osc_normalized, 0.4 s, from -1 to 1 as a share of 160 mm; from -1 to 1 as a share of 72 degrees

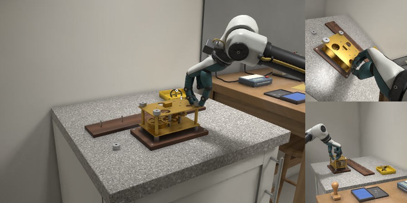R 438 -406 976, 0 1 -100, 95 -32 0, 12, tips 15 34 124, 23 62 125, 6 61 124, -10 41 57, -21 40 53. Base. Camera 200 306 1227, 45 -83 -32, -88 -48 0

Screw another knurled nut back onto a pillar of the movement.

[0.008, 0.010, 0.002, 0.001, -0.003, -0.614, 1.00, 0.000, 0.000, 0.000, 0.000, 0.000, 0.000, 0.000, 0.000, 0.000, -0.005, 0.009, -0.007, -0.002, 0.005, -0.011, 0.000, 0.000, 0.000]
